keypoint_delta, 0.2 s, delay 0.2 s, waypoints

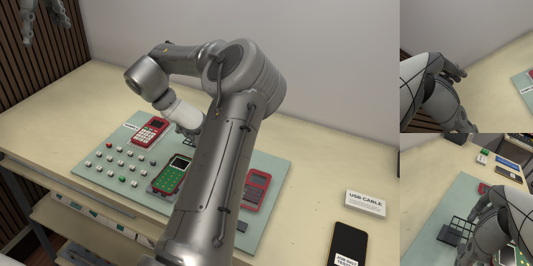R 2 578 660, 12 97 22, 88 0 -48, 27, tips 15 21 122, 17 80 123, 7 48 70, -11 46 62. L -351 305 719, 0 100 0, -32 0 -95, 104, tips 9 10 133, 25 -112 135, 7 -113 135, -11 -113 131. Camera 628, 1 65 76, 100 -2 0

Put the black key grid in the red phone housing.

R481499460507503482480503496t500504499i500495499m500500500r500498502 L500500500500500500500500500
